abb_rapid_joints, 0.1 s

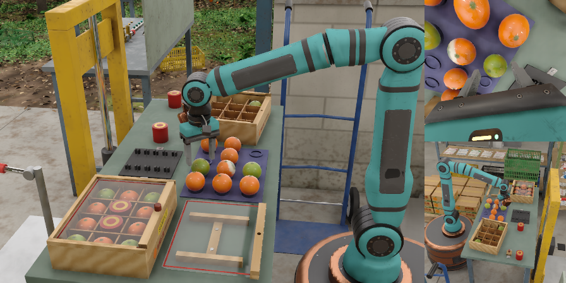R joints -8 -3 112 0 70 53, 608 73 869, 0 0 -100, 72 70 0, 68. Base. Camera 225 1265 1570, 25 -85 -46, -96 -27 -2
MoveAbsJ [-7.6,-2.7,112.3,0.0,70.2,53.2], vmax, fine, tool0;
g_MoveTo 68.0;
Set_base [0.0,0.0,0.0];

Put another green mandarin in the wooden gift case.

MoveAbsJ [-7.6,-2.2,113.8,0.0,68.1,53.3], vmax, fine, tool0;
Set_base [0.1,0.2,0.0];
